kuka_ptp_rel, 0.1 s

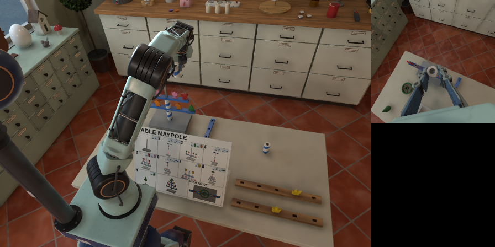R joints 45 31 48 89 -3 46 -43, 647 -12 375, 41 31 -86, 62 -78 1, 27. Torso joints 372. Base. Camera -293 -397 1065, 64 25 -72, 29 -95 -8

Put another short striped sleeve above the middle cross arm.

PTP_REL {A1 -1.38, A2 -0.40, A3 0.36, A4 -0.94, A5 1.01, A6 1.32, A7 -0.54}
GRIP(1.1)
